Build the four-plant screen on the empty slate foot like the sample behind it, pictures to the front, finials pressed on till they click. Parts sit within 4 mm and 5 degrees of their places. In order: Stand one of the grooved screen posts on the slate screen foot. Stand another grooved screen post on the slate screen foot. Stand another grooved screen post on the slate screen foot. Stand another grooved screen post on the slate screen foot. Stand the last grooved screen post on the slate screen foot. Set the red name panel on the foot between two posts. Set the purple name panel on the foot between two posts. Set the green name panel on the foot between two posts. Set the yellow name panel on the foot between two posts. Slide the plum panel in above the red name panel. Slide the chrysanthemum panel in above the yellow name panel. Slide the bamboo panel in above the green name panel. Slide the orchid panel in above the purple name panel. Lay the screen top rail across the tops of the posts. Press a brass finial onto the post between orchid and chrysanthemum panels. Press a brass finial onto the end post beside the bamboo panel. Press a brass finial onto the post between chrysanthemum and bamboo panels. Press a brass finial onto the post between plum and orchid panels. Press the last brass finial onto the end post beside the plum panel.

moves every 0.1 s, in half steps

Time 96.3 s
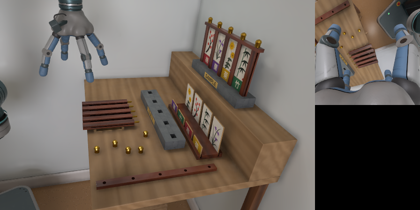C530 R444568419500600500439500579160t500407658i593500658m500593658r407500658e378529409

hold
B504500496
B515500484
B530499469
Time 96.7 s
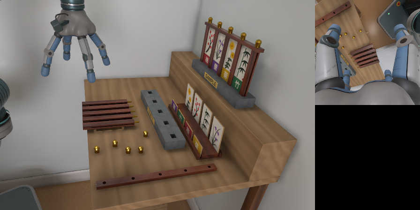C530 R446567418500600500440500580160t500407658i593500658m500593658r407500658e380529410

B544498455
R503502499 B552497447
B556497444
B556497445
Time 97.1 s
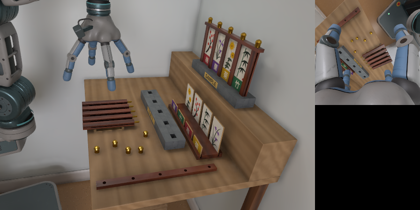C530 R466568410500600500455500590160t500407658i593500658m500593658r407500658e397529413

B552498450
B543498458
R498498499 B531499470
B516500485
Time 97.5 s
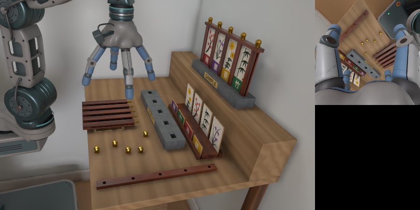C530 R480568403499600500466500594160t500407658i593500658m500593658r407500658e413529414

R497498501
hold
hold
hold
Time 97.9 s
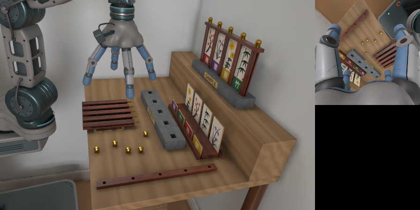C530 R480568403500600500466500594160t500407658i593500658m500593658r407500658e414529414

hold
R499502502t500501500i499500500m500499500r501500500
R499512513500498500500t500512500i488500500m500488500r512500500
R497524527499494502500
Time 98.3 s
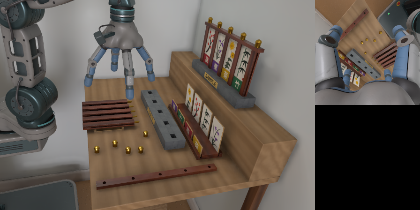C530 R479569405499600500465500594154t500414658i587500658m500587658r413500658e413529414

R495542550498490504500t500511499i489500499m500489499r511500499
R494560567500486504500t500511499i490500499m500490499r510500499
R493570580500484504500t500512500i489500500m500489500r511500500
R490570581500484504500t500513500i488500500m500488500r512500500e494500499
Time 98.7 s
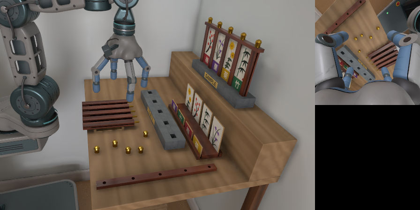C530 R478582419496600499456499590126t500429657i574500658m500574658r426500658e410529417

R494554567500486504500t500513500i488500500m500488500r512500500e505500469
R495540546501490503500t500512500i488500500m500488500r512500500e514500454
R495534537502492501500t500512500i488500500m500488500r512500500e512502468
R495534537500492500500t500512500i488500500m500488500r512500500e508502492
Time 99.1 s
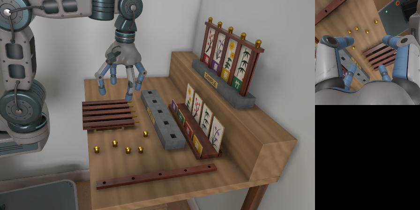C530 R477590430494600499449498586097t500444657i560500658m500560658r440500658e412529410

R497540547501490503500t500512500i488500500m500488500r512500500
R495548566500484504500t500512500i488500500m500488500r512500500
R492554588499480506500t500512500i488500500m500488500r512500500
R489554600501478507500t500512500i488500500m500488500r512500500
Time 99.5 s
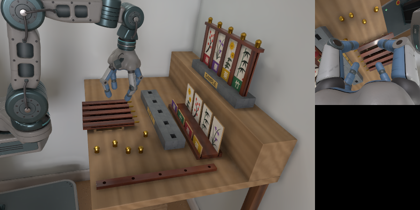C530 R475600445490599497439497579068t500459657i546500658m500546658r454500658e416529415

R489550604501478507500t500505500i488500500m500488500r512500500
R490546603501478507500t500504500i494500500m500494500r506500500
R490544607502478505500t500502500i494500500m500494500r506500500
R490542607504478506500t500504499i495500498m500495498r505500498
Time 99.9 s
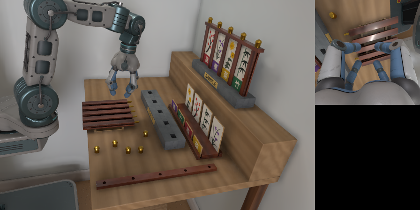C530 R473610467486599496427493568053t500465657i536500658m500536658r464500658e425531425

R489542604504480506500t500501500i498500500m500498500r502500500
R489546604503480508500i499500500m500499500r501500500
R490550598503480508500
R493556580504482506500
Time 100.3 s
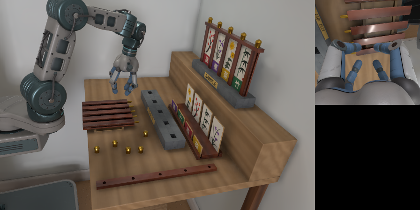C530 R471620489481598495419488557050t500466657i535500657m500535657r465500657e435534441

R495554557503484503500
R497544531504490502500
R499530513502496501500
hold
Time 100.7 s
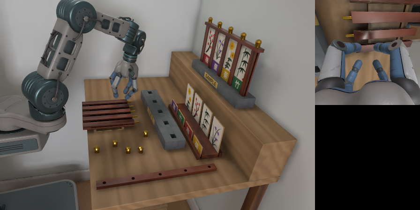C530 R471628494480598495416485552050t500466657i535500657m500535657r465500657e440537448

R500502500
R500500500
hold
hold
R500508500500498500500
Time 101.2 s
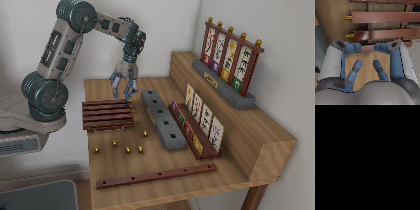C530 R471629494480598495416486552050t500466657i535500657m500535657r465500657e440538448

R499520502
R497526501
R500522500
R498512504500498500500
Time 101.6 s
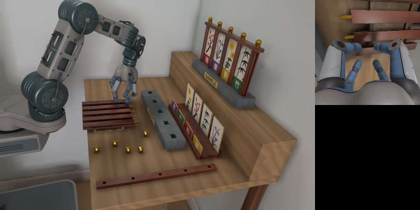C530 R470633495480598494415485551050t500466657i535500657m500535657r465500657e441539449

R496504509502494501500
R494500515502492501500
R494500515500490500500
R497502507500492500500
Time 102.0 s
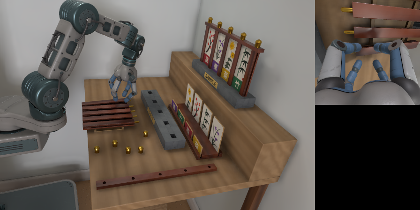C530 R469634497480598494412485546050t500466657i535500657m500535657r465500657e441539451

R499502497500492500500
R501510492
R502520496
R501524498
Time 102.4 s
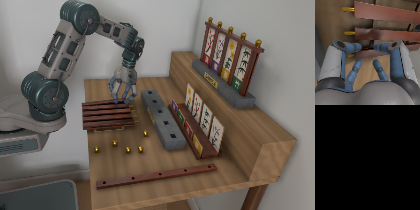C530 R469636496480598493411485543050t500466657i535500657m500535657r465500657e441540452

R501520498
R500510500
hold
hold
hold
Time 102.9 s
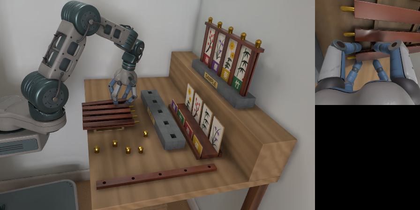C530 R469638496480598493411485543050t500466657i535500657m500535657r465500657e442540452

Rt500505500i495500500m500495500r505500500
hold
Rt500505500i495500500m500495500r505500500
Rt500505500i495500500m500495500r505500500
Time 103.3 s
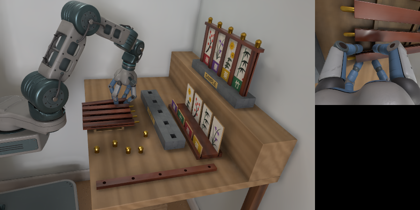C530 R469638496480598493411485543040t500471657i531500658m500530657r470500657e442540452

Rt500505500i501500500m500495500r505500500
Rt500501500i501500500m500495500r499500500
Rt500505498i491500497m500492497r508500497
Rt500512494i479500491m500482491r520500491
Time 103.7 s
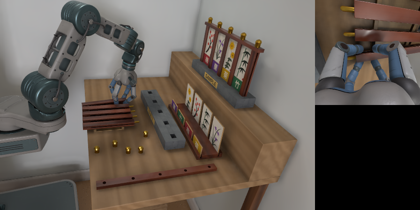C530 R469638496480598493411485543035t500473657i529500657m500526657r472500657e442540452

Rt500520490i470500485m500473485r530500484
Ri471500485m500473485r529500484
R500498500r528500485
R500488500501500498500i473500486
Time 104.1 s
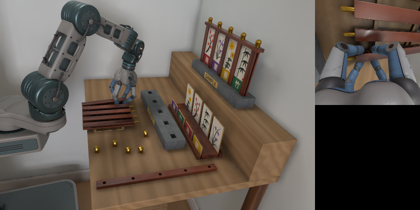C530 R469638496480598493411485543031t500475656i527500657m500525657r474500656e442540452

R502476501502500495500
R504460500503502488500
R510450502506504481500
R519444506508506473500
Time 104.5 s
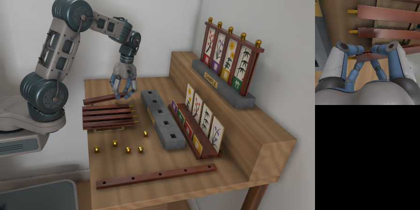C530 R471629497491600497411493545031t500475656i527500657m500525657r474500656e437537448

R529444508511506465500
R536448512512506464500
R541448511514508463500
R543450512514508463500
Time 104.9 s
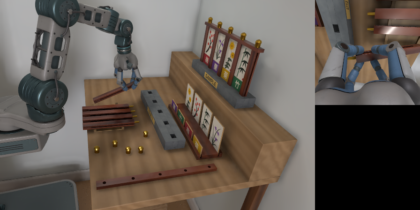C530 R479620499513599505413509549031t500475656i527500657m500525657r474500656e428532442

R543450512514508463500
R544452515514506463500
R544452515514506463500
R544454515516506463500
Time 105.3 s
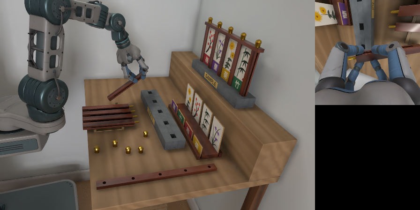C530 R490608502543589515422528556031t500475656i527500657m500525657r474500656e423531437

R544452515516506463500
R545452513516506463500t500517492m499473485
R546452514518506464500
R546452514519506462500
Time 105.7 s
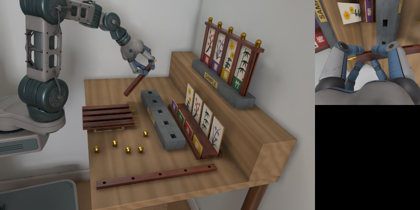C530 R500598505565573523434540563031t500475656i527500657m500525657r474500656e421530435

R545452513519506462500i473499486m499473485r528499485
R540458513518504464500i473499486m499473485r528499485
R536468512519504467500i473499486m499473485r528499486
R529482508517504471500i473499486m498473485r527499486
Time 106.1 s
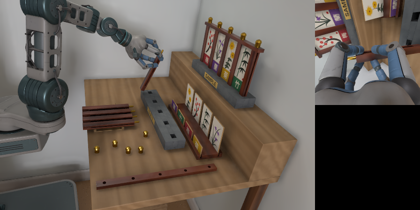C530 R509589508582551528447546571031t500475656i527500657m500525657r474500657e421530436

R519494506513504475500i473499486m498473485r527499485
R509504504507502484500i473499486m498473485r527499485
R501508503504500491500i473499486m498473485r527499486
R500506500i473499486m498473485r527499486
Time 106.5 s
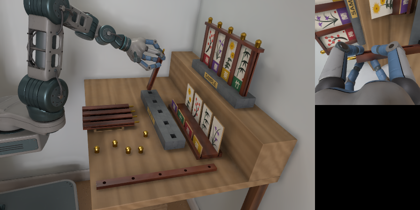C530 R511590509587540530452548574031t500475656i527500657m500525657r474500656e422531440

R501502498i473499486m498473485r527499486
Ri473499486m498473485r527499486
Ri473499486m498473485r527499486
Ri473499486m498473485r527499486
R503508497502500501500i473499486m498473485r527499486
R507520494503498503500i473499486m498473485r527499486
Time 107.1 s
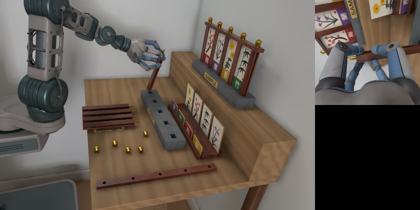C530 R511590509587540530453548574031t500475656i527500657m500525657r474500656e422531440

R508520492503498503500i473499486m498473485r527499486
R507512494i473499486m498473485r527499486e503508493
R509506495i473499486m498473485r527499486e502508495
R512504492i473499486m498473485r527499486e503504497
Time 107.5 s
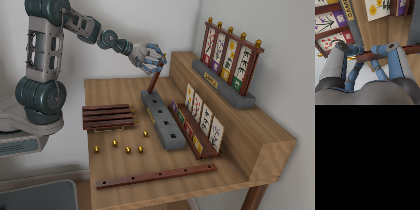C530 R513593507586541531451546574031t500475656i527500657m500525657r474500656e422532439

R503502497498500495500i473499486m498473485r527499486e502500505
R489502506492500488500i473499486m497473485r527499486e496506518
R476502514488500482500i473499486m497473484r527499485
R469502515487500479500i473499486m497473484r527499485
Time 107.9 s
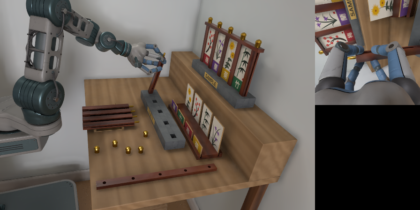C530 R512593508588536530455552572032t500475656i526500656m500525657r474500656e422533442

R467504520487500479500i474499486m497473484r527499486
R464506521486500478500i474499486m497473485r527499486
R468510519488500482500i474498486m497473485r527498486
R474512515491500485500i474498486m497473485r527498486
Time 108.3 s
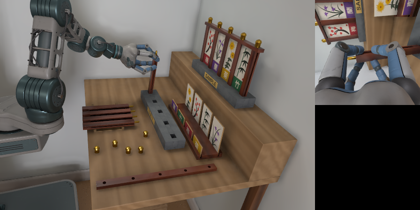C530 R505594512593526527463564567032t500475656i526500656m500525656r474500656e420536452

R485516509495500491500i474498486m497473485r527498486
R493522506497500497500i474498486m497473485r527498486
R497524503i474498486m497473485r527498486
R497524501i474498486m497473485r527498486
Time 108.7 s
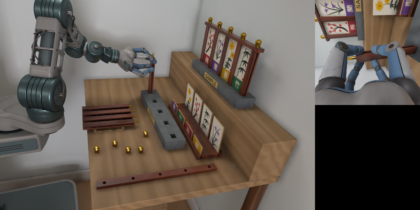C530 R503598513594522526466567566032t500475656i526500656m500525656r474500656e420539457

R499516502i474498486m497473485r527498486
Ri474498486m497473485r527498486
Ri474498486m497473485r527498486
Ri474498486m497473485r527498486
Ri474498486m497473485r527498486
Rt500511495i482499492m498482491r518499492
Rt500503499i496500498m499496498r504500498
Rt500498500i502500500m500502500r499500500
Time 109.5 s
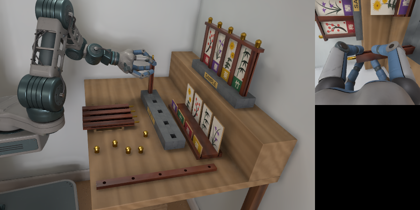C530 R503600514594522526466567566034t500474657i528500657m500526656r472500657e420539459

Rt500497500i503500500m500503500r497500500
Rt500495500i505500500m500505500r495500500
Rt500494500i506500500m500507500r494500500
Rt500494501i506500501m500506501r494500501
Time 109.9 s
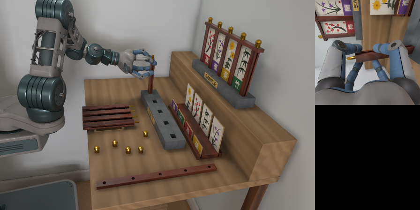C530 R503600514594523526465567566046t500467657i533500657m500532657r467500657e420539459

R501500498t500497501i503500501r497500501
R497500497r499500500
R489498495i499500500
R479496493
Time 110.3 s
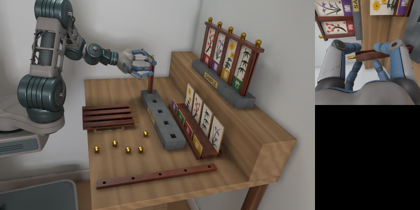C530 R501600513594523527465567566050t500466658i535500658m500535657r465500657e419539459

R469496491498500505500
R464496488496500514500
R466500483494500524500
R471504481491500531500
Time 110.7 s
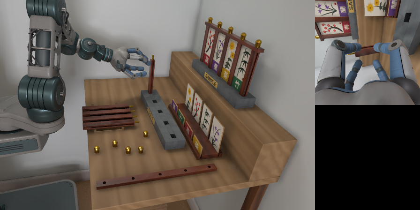C530 R494600510590534526457564564050t500466658i535500658m500535657r465500657e417535452

R477510477489500535500
R479514478488500536500
R480518476489500539500
R481520474489500539500
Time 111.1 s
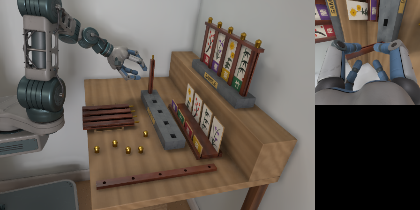C530 R489604505578559522441555559050t500466658i535500658m500535657r465500657e417531439

R482520472489500539500
R481520474489500539500
R483520475489500539500
R483520475488500538500
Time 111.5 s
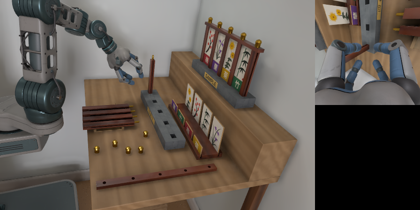C530 R484609499559579517428542555050t500466658i535500658m500535657r465500657e418530432

R484520476488500536500
R484520476490500537500
R483520475489500539500
R483522473489500539500
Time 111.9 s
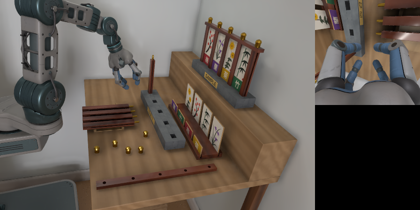C530 R480614494535593510418525552050t500466658i535500658m500535657r465500657e420530431

R485524474490500537500
R485524474490500537500
R483524473489500539500
R484526476489500539500
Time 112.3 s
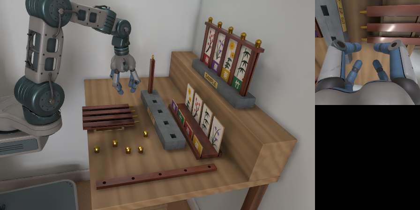C530 R476619488508600503414506551050t500466658i535500658m500535657r465500657e425531434

R488526477490500537500
R490528483491500535500
R495530487491498531500
R497532492494498524500
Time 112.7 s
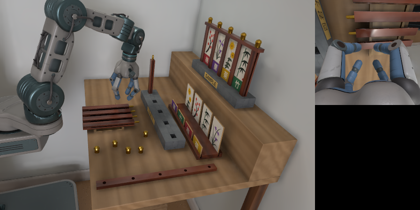C530 R473625485485599496415489551050t500466658i535500658m500535657r465500657e435535439

R499528497496500514500
R498518499499502508500
R500510500
R500504500500500500500
